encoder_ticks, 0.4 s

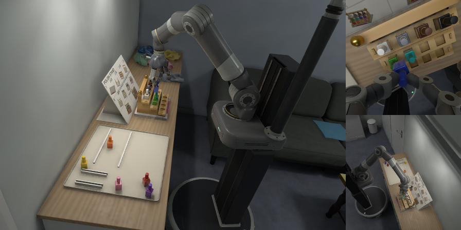R joints 5 40 -55 102 18 67 34, 426 -399 1007, -3 -3 -100, -59 -81 4, 9, tips 0 -18 175, 30 98 175, 0 14 178, -30 105 172. Torso joints 798. Base. Camera 558 920 1687, -16 -81 -57, -99 10 13
2106,2508,1419,3213,2248,2812,2433,9,0,-18,175,30,98,175,0,14,178,-30,105,172,798,0,0,2048

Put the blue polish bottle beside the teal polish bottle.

2249,2596,1482,3128,2301,2791,2359,0,0,-5,169,30,97,176,0,-6,168,-30,109,169,798,0,0,2048
